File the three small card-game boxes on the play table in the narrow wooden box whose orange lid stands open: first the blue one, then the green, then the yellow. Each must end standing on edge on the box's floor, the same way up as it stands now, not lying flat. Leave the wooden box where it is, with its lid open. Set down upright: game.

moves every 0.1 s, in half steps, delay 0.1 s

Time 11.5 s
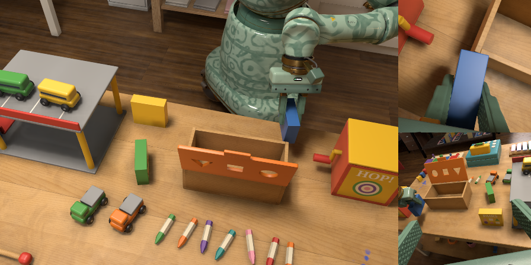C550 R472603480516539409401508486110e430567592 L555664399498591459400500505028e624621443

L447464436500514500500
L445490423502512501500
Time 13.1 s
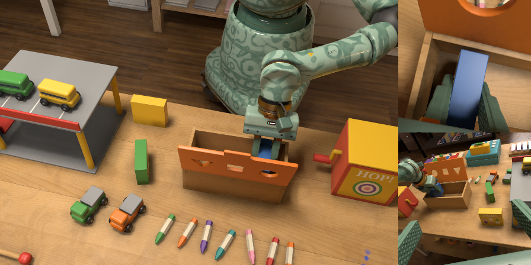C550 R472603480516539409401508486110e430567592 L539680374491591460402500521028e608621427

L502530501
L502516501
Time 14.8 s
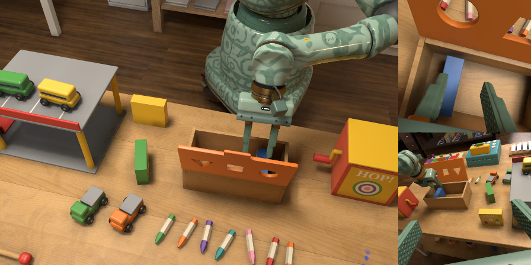C550 R472603480516539409401508487110e430567592 L530665375493591458401500517057e603613420

L406494514494488500500e404562489
L402502516493488502500e394570501
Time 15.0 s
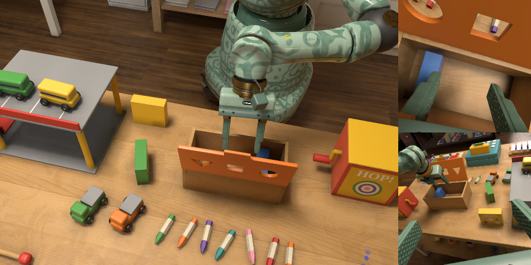C550 R472603480516539409401508486110e430567592 L520664377495590456401501512058e593620419

L401506517493488502500e390562508
L403508517494488500500e390550514
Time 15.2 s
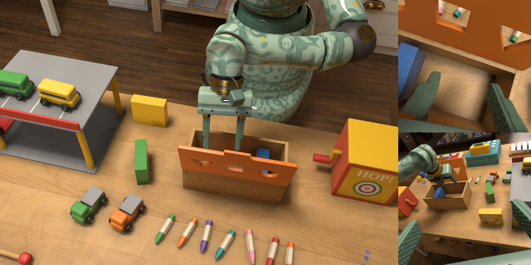C550 R472603480516539409401508487110e430567592 L509665378497589454400501508058e581627420

L406510517494486500500
L403512517494486500500
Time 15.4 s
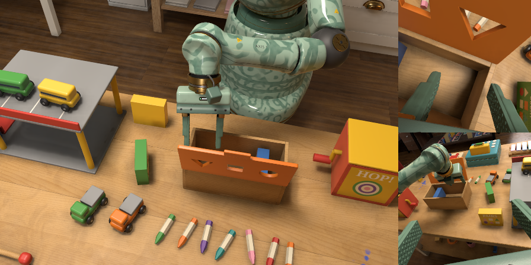C550 R472603480516539409401508487110e430567592 L499666380500588452400501503058e569631422

L403512517494488500500
L405512518494490500500
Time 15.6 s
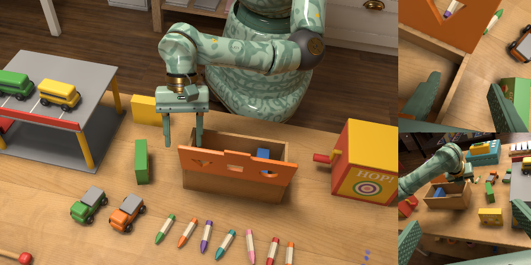C550 R472603480516539409401508487110e430567592 L488667382502587450400501498058e557633424

L408512518494490500500
L415508516496490502500
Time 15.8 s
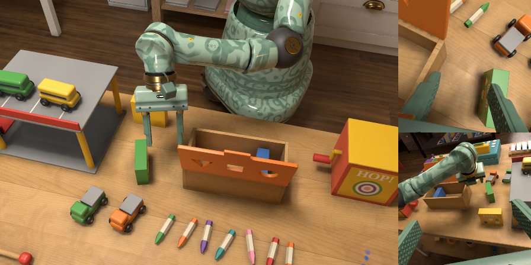C550 R472603480516539409401508487110e430567592 L478668383504586448400501494058e546633427

L430504514496494502500
L461502509
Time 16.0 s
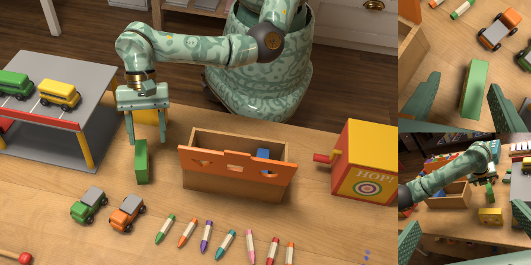C550 R472603480516539409401508487110e430567592 L470668385506585447400501491058e537631430

hold
hold
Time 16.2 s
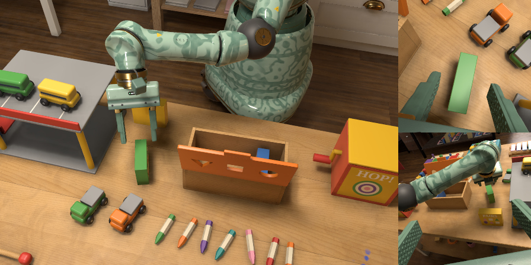C550 R472603480516539409401508486110e430567592 L468669385505584447400501491058e536630430

hold
hold
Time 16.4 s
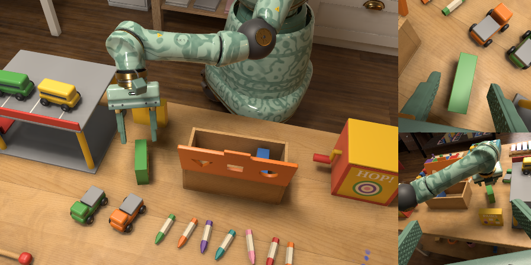C550 R472603480516539409401508486110e430567592 L468669385505585447400500491058e536631430

hold
L502522486
L502546473502500501500
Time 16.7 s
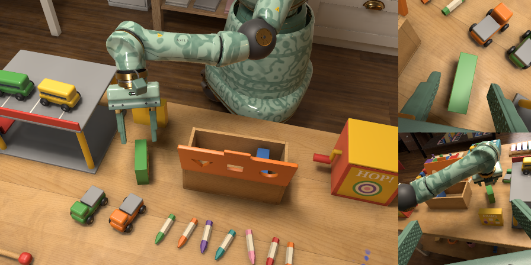C550 R472603480516539409401508486110e430567592 L468671384505585447400501491058e536630430

L502562476
L503566484
